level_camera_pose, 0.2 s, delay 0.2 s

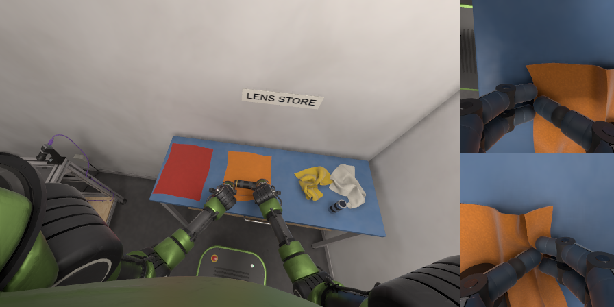R 145 962 319, 0 100 0, -16 0 -99, 0, tips 0 -5 143, 12 7 145, -12 7 145. L -12 964 309, 0 100 0, 16 0 99, 0, tips 0 6 140, 12 -9 143, -12 -8 142. Base. Camera 1818, 0 86 51, 100 0 0
R536741330500600500484500401000t500500500i500500500m500500500 L497741327500600500516500599000t500500500i500500500m500500500 B500500500

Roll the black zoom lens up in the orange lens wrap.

Rt500512494i500491496m500490496 L497741329500600500516500599010t500507505i500496503m500495503
